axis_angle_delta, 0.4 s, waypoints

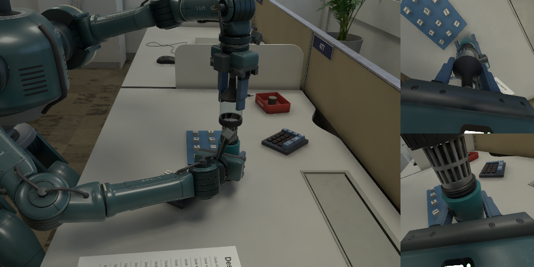R 571 66 54, 9 97 -22, 100 -10 0, 53. L 568 46 206, 1 0 -100, 77 -64 1, 52. Base. Camera 694 -758 528, -21 87 -45, 97 25 2

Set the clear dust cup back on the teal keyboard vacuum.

right position: 0.0 0.0 -0.1; rotation: -0.33 -0.38 -0.87 0.3; gripper: 4.3
left position: 0.0 0.0 -3.5; rotation: -0.08 0.93 -0.35 0.6; gripper: 4.3
base: 0.0 0.0 0.0
